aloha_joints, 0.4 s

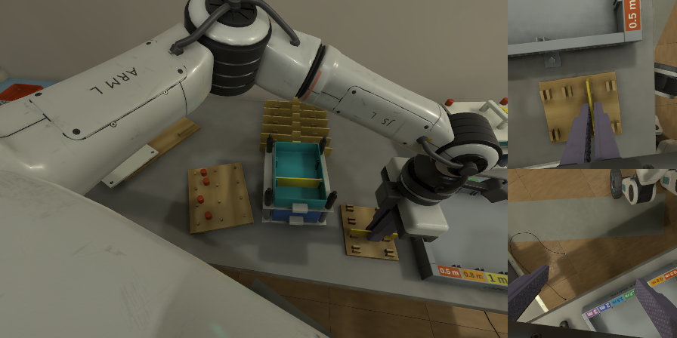R joints 139 88 -116 117 -78 109 -132, 329 -425 218, 0 0 -100, 30 95 0, 128. L joints 95 -6 -109 75 -80 73 11, 429 -87 32, 0 0 -100, -93 -38 0, 6. Torso joints 334. Base. Head 29 52. Camera 136 36 496, 54 30 -78, 48 -88 0
[1.656, -0.102, -1.901, 1.317, -1.394, 1.269, 0.193, 0.05, 2.423, 1.531, -2.032, 2.034, -1.363, 1.907, -2.306, 1.00, 0.334, 0.000, 0.000, 0.000, 0.499, 0.901]

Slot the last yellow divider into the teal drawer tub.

[1.671, -0.098, -1.892, 1.324, -1.387, 1.280, 0.195, 0.02, 2.424, 1.531, -2.032, 2.035, -1.363, 1.908, -2.306, 1.00, 0.334, 0.000, 0.000, 0.000, 0.500, 0.901]
